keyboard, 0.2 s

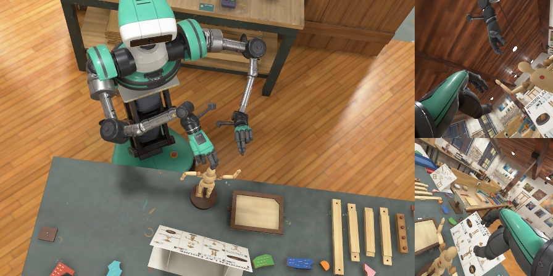R 171 1559 666, 21 94 -25, 46 -33 -82, 55, tips 15 12 124, 24 82 126, 7 82 126, -10 40 66, -22 40 59. L 334 1728 787, 12 10 -99, 19 97 12, 33, tips 15 -23 124, 24 -71 126, 7 -71 126, -10 -40 66, -21 -39 59. Base. Camera 2926, 9 90 44, 99 -11 0

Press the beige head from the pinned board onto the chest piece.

esc
